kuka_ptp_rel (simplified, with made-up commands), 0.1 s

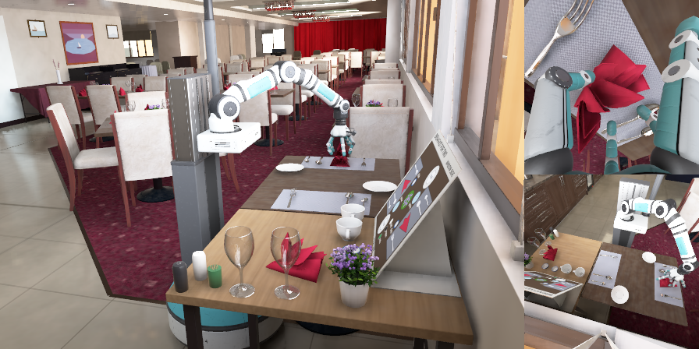R joints -46 61 64 0 55 -132, 530 496 74, -1 0 -100, -100 3 1, 88, tips 0 -52 147, 112 -36 130, 31 42 146, -30 42 147, -113 -37 129. Torso joints 674. Base. Camera 759 -1760 659, -28 91 -30, 96 28 -4

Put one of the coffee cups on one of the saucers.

PTP_REL {A1 0.01, A2 -0.42, A3 0.13, A4 0.00, A5 0.29, A6 -0.01}
